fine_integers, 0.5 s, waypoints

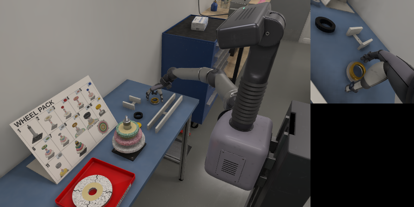R 570 -427 23, -4 17 -98, 97 23 0, 76, tips 13 -5 104, 20 81 105, 5 84 105, -9 34 56. Base. Camera 38 558 806, 38 -71 -59, -88 -47 0
57010,-42738,2271,-18644,-23519,-1652,7563,1302,-536,10422,1959,8138,10528,501,8435,10518,-870,3414,5565,0,0,0

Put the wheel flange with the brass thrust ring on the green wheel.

56954,-42733,1366,-18658,-23533,-1644,7109,1300,-273,10433,1955,8148,10542,499,8131,10518,-870,3314,5565,-21,-4,-2
